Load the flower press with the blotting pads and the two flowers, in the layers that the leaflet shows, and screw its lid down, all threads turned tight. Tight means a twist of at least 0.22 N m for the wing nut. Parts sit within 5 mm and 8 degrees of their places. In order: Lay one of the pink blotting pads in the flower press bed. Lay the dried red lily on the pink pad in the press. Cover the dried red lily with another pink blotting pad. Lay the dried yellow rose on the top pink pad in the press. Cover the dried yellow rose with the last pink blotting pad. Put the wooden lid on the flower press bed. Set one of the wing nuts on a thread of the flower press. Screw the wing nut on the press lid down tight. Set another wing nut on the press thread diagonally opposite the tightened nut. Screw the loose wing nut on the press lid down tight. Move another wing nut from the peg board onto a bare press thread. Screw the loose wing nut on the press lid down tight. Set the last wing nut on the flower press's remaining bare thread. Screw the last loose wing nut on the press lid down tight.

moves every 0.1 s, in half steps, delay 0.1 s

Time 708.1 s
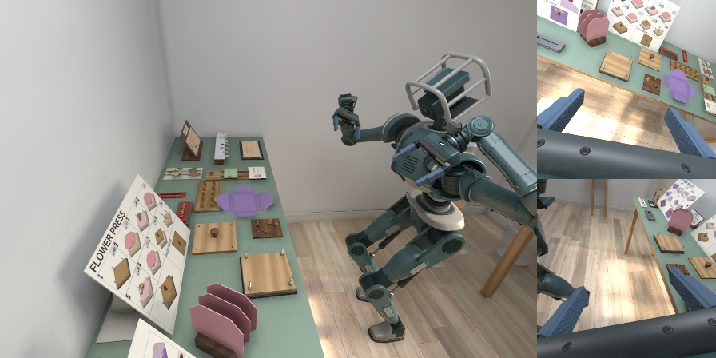C530 R596610551491547412408462489110e628645635 L608593436421560492479486597110e687601388

hold
R500496500 L500496500
R500486500e500486500 L500486500e500484500
R500470500e502470500 L500472500e502470500
R500458500e500458500 L500458500e500458500
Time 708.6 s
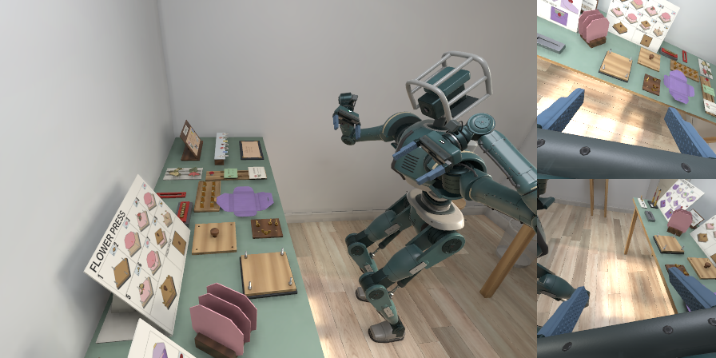C530 R596607551491547412408462489110e627642635 L608590436421560492479486597110e687597388

R500450500e494452499 L500448500e494452499
R500452500e494454499 L500450502e494452499
R500458500e498458500 L500458502e498458500
R500462500e500462500 L500462500e500462500
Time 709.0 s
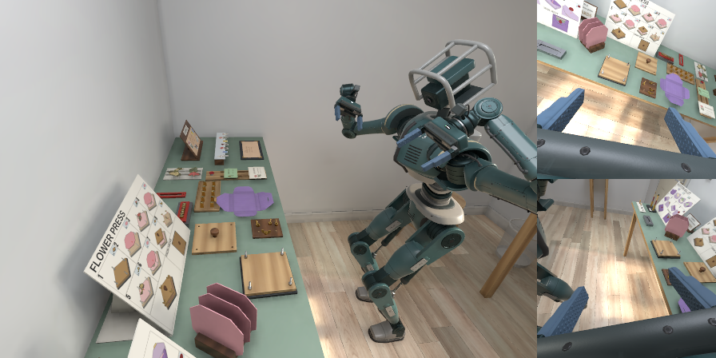C530 R596596551491547412408462489110e627632635 L608579436421560491479486597110e686587388

R500462500e500462500 L500462500e500462500
R500464500e502462500 L500462500e500462500
R500462500e502462500 L500462500e500462500
R500460500e500460500 L500460500e500460500
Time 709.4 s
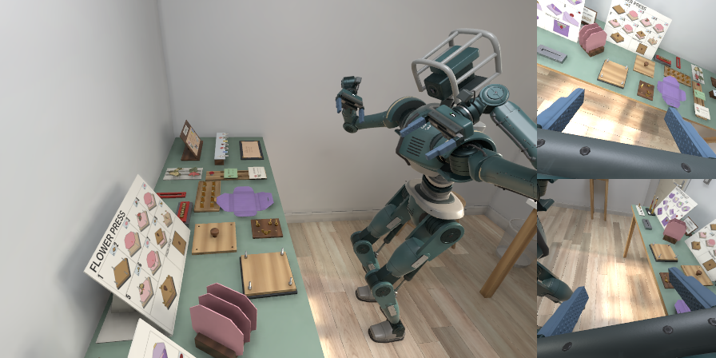C530 R596588551491547412408462489110e627623635 L609571436421560491479486597110e687579388

R500460500e500460500 L500460500e500460500
R500466500e504464500 L500466500e502464500
R500478500e508474501 L500478500e504472499
R500490500 L500490500
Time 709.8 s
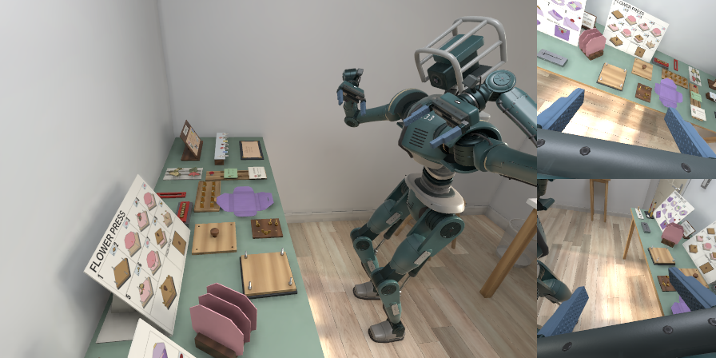C530 R596580551491547412408462489110e628615635 L609563436421560492479486597110e687571388

hold
R500500500
hold
hold
B502502499
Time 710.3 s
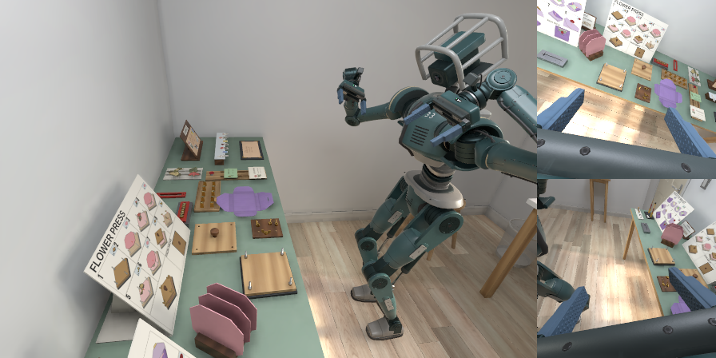C530 R596580551491547412408462489110e628615635 L609563436421560492479486597110e687571388

B508506494
B516512488
B525518482
B532524477
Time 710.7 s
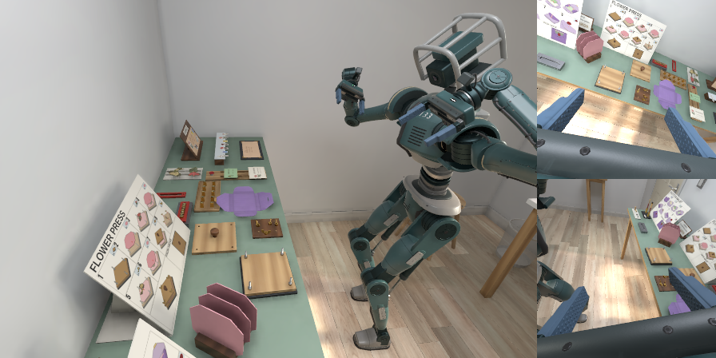C530 R591580549488547412408461492110e625615632 L600563434420560494482486597110e676571383

B537528472
B541531469
L498500500 B544532468
B544532468
